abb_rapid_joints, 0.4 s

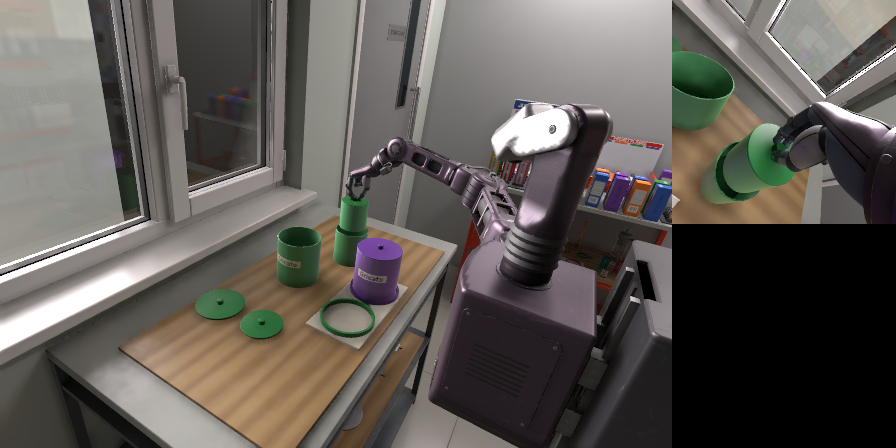R joints 99 73 -90 65 99 -59 -15, 549 -491 228, 8 1 -100, 99 10 8, 8, tips 12 29 104, 20 48 106, 5 51 105, -9 35 47, -18 35 43. Torso joints 665. Base. Camera 53 504 667, 44 -79 -43, -85 -52 9
MoveAbsJ [99.4,72.6,-89.5,65.0,98.7,-59.2,-15.3], vmax, fine, tool0;
g_MoveTo 7.8;
Set_thumb [11.9,29.3,104.1];
Set_index [19.9,48.5,105.6];
Set_middle [4.9,51.0,105.3];
Set_ring [-8.7,35.5,46.9];
Set_little [-18.2,34.8,42.7];
Set_torso [665.4];
Set_base [0.0,0.0,0.0];

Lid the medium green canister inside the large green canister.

MoveAbsJ [93.3,74.0,-90.0,66.9,100.0,-52.7,-15.9], vmax, fine, tool0;
g_MoveTo 0.0;
Set_thumb [13.5,41.7,100.5];
Set_index [19.2,42.1,103.6];
Set_middle [4.8,45.0,102.8];
Set_ring [-8.9,35.7,46.7];
Set_little [-17.8,34.8,42.6];
